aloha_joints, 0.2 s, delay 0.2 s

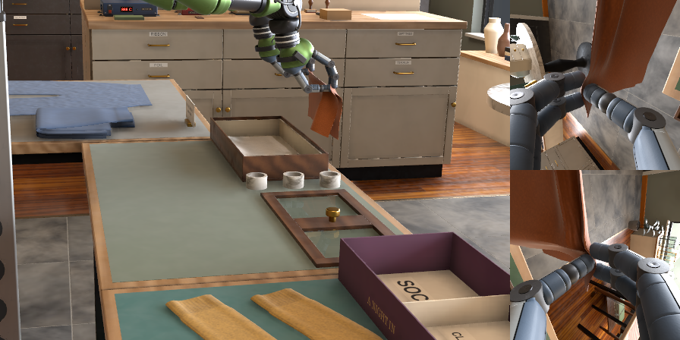R joints -26 28 56 -6 -74 33, 704 8 196, 78 -7 -63, 62 -6 78, 0, tips 0 -9 143, 12 3 145, -12 3 145. L joints 1 20 67 1 -76 -7, 720 222 193, 78 -7 -62, -62 6 -78, 0, tips 0 -2 142, 12 -17 145, -12 -16 145. Torso joints 815. Base. Camera -121 -1893 545, 31 91 -27, 95 -31 2
[0.024, 0.356, 1.177, 0.021, -1.332, -0.126, 0.00, 0.000, -0.002, 0.142, 0.012, -0.017, 0.145, -0.012, -0.016, 0.145, -0.454, 0.490, 0.979, -0.105, -1.298, 0.569, 0.00, 0.000, -0.009, 0.143, 0.012, 0.003, 0.145, -0.012, 0.003, 0.145, 0.815, 0.000, 0.000, 0.000]

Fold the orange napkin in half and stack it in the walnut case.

[0.030, 0.324, 1.113, 0.019, -1.289, -0.133, 0.00, 0.000, -0.010, 0.137, 0.012, -0.010, 0.143, -0.012, -0.010, 0.143, -0.470, 0.476, 0.891, -0.074, -1.247, 0.586, 0.00, 0.000, 0.000, 0.139, 0.012, -0.004, 0.141, -0.012, -0.003, 0.141, 0.815, 0.000, 0.000, 0.000]
